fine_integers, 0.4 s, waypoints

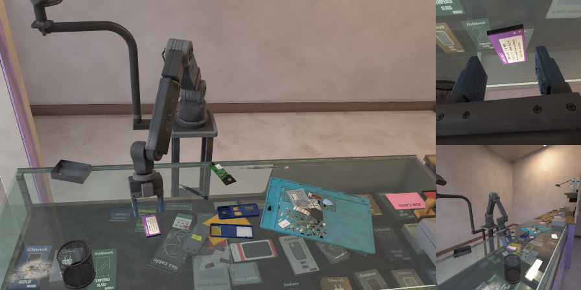R 478 -176 898, 37 6 -93, -17 99 0, 63. Camera 1301 -142 1737, -80 16 -59, 14 99 7
47761,-17562,89777,-2341,27531,440,6331

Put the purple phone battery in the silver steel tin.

47876,-17467,89739,-2581,27517,459,6331
